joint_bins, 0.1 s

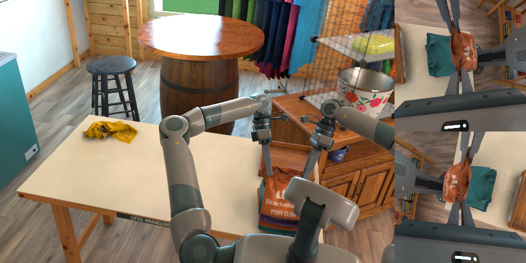R joints 110 21 -97 78 -44 97 -32, 565 -48 185, -42 22 -88, 91 6 -42, 7. L joints 109 29 -95 85 -45 95 -24, 556 85 184, -39 -27 -88, -91 -6 42, 8. Torso joints 528. Base. Camera -525 129 1045, 82 18 -55, 23 -97 2

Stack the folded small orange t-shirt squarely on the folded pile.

127 128 128 127 129 128 127 11 127 128 128 127 129 128 128 11 128 128 128 128
